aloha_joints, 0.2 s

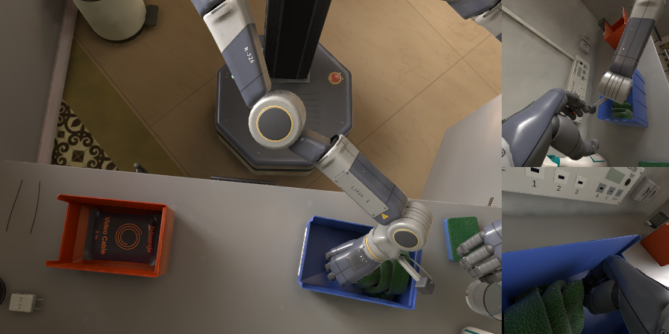R joints -34 72 -66 17 27 -86 117, 596 107 23, 10 12 -99, 50 -86 -5, 4, tips 14 37 125, 21 54 127, 4 59 126, -13 58 123, -30 60 111. L joints 53 74 -45 84 87 -91 -44, 540 271 287, 23 0 -97, -44 89 -10, 50, tips 15 -14 124, 21 -80 125, 4 -79 125, -12 -80 122, -28 -82 109. Torso joints 559. Camera 562 -104 1067, -18 -1 -98, -2 100 0
[0.931, 1.290, -0.790, 1.464, 1.523, -1.596, -0.771, 0.52, 0.015, -0.014, 0.124, 0.021, -0.080, 0.125, 0.004, -0.079, 0.125, -0.012, -0.080, 0.122, -0.028, -0.082, 0.109, -0.596, 1.257, -1.145, 0.294, 0.473, -1.496, 2.041, 0.04, 0.014, 0.037, 0.125, 0.021, 0.054, 0.127, 0.004, 0.059, 0.126, -0.013, 0.058, 0.123, -0.030, 0.060, 0.111, 0.559]

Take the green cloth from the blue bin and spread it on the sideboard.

[0.932, 1.290, -0.790, 1.466, 1.523, -1.597, -0.769, 0.52, 0.015, -0.014, 0.124, 0.021, -0.079, 0.125, 0.004, -0.079, 0.125, -0.012, -0.080, 0.122, -0.027, -0.082, 0.109, -0.497, 1.227, -1.168, 0.485, 0.450, -1.570, 2.022, 0.41, 0.015, 0.018, 0.125, 0.020, 0.077, 0.125, 0.004, 0.073, 0.125, -0.013, 0.076, 0.122, -0.028, 0.076, 0.110, 0.559]
